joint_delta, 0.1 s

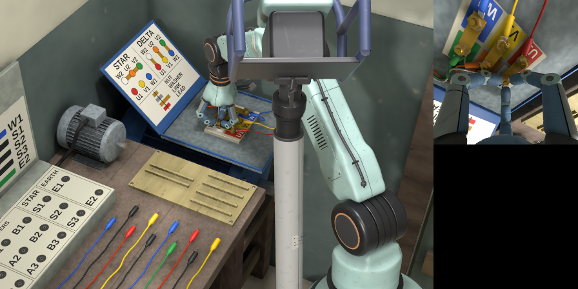R joints -9 35 78 -2 55 -131, 561 91 29, 1 0 -100, -78 63 0, 16, tips 0 -16 132, 14 8 133, -14 8 133. Torso joints 166. Base. Camera -847 685 1344, 68 -28 -67, -37 -93 2

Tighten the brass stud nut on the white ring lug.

R500500500500500501490t500505500i495498500m505497500
